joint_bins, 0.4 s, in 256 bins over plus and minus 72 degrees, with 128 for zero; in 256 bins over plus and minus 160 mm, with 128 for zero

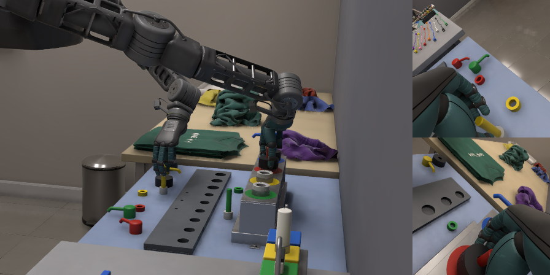R joints 67 -14 -75 11 105 -69 -93, 596 76 132, 0 0 -100, -26 97 0, 46, tips 15 14 124, 24 75 125, 6 75 125, -10 40 66. L joints 22 51 -63 115 71 -52 -52, 308 105 70, 0 0 -100, 13 99 0, 25, tips 15 -27 124, 24 -67 126, 6 -67 125, -10 -40 66. Torso joints 463. Base. Camera 712 -1510 559, -17 96 -23, 98 19 4

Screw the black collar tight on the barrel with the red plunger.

128 128 128 128 128 128 128 72 132 162 114 126 110 123 127 110 121 128 128 124 128 128 128 128 128 128 128 68 128 128 128 128 128 128 128 128 128 128 128 128 128 128 128 128
